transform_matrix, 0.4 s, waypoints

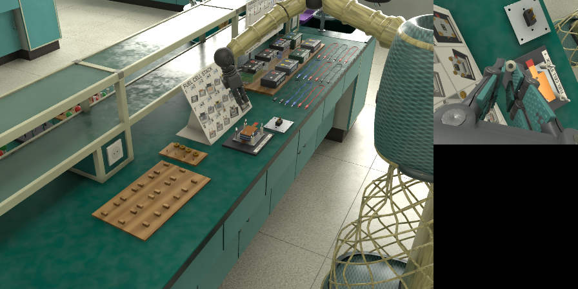R 770 -212 988, -30 -23 -93, -62 79 0, 13. Base. Camera 245 1600 1934, 28 -80 -53, -94 -33 0
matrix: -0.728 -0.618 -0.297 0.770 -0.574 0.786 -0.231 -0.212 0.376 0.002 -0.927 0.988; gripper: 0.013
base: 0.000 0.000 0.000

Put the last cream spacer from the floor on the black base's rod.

matrix: -0.728 -0.618 -0.296 0.769 -0.574 0.786 -0.229 -0.213 0.375 0.003 -0.927 0.988; gripper: 0.009
base: -0.023 -0.002 0.152
